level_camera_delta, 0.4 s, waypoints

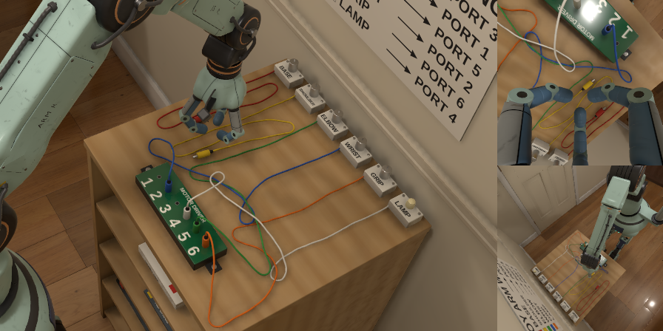R 63 1139 923, -4 99 -13, -67 7 74, 24, tips 0 -20 133, 17 10 133, -17 10 132. Base. Camera 1249, 9 80 60, 99 -11 0

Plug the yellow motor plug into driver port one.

R511563536497478544501t500500500i500500500m499500500 B500500500
